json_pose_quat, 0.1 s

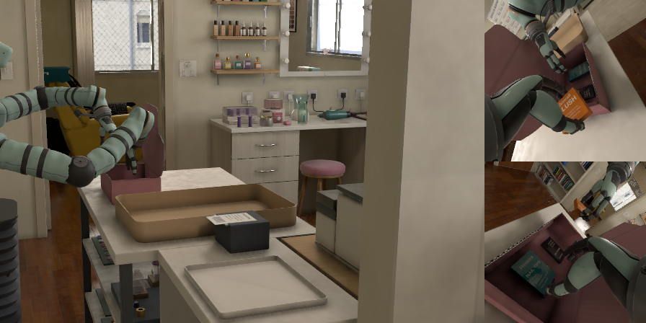R 563 -53 98, 1 1 -100, -3 100 1, 61, tips 13 2 104, 18 76 105, 4 76 105. L 514 128 137, 0 0 -100, -46 89 0, 51, tips 14 -5 104, 18 -68 106, 3 -69 105. Base. Camera 211 -2218 567, 32 93 -20, 95 -32 1
{"right": {"position": [0.563, -0.053, 0.098], "rotation": [0.006, -0.016, 1.000, 0.005], "gripper": 0.061, "thumb": [0.013, 0.002, 0.104], "index": [0.018, 0.076, 0.105], "middle": [0.004, 0.076, 0.105]}, "left": {"position": [0.514, 0.128, 0.137], "rotation": [0.002, 0.238, -0.971, 0.000], "gripper": 0.051, "thumb": [0.014, -0.005, 0.104], "index": [0.018, -0.068, 0.106], "middle": [0.003, -0.069, 0.105]}, "base": [0.000, 0.000, 0.000]}

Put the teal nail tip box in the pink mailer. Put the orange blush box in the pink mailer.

{"right": {"position": [0.562, -0.076, 0.127], "rotation": [0.056, -0.056, 0.996, 0.028], "gripper": 0.038, "thumb": [0.013, 0.015, 0.104], "index": [0.018, 0.064, 0.105], "middle": [0.004, 0.064, 0.105]}, "left": {"position": [0.532, 0.086, 0.130], "rotation": [0.000, 0.127, -0.992, 0.003], "gripper": 0.036, "thumb": [0.015, -0.027, 0.102], "index": [0.018, -0.055, 0.104], "middle": [0.003, -0.062, 0.104]}}
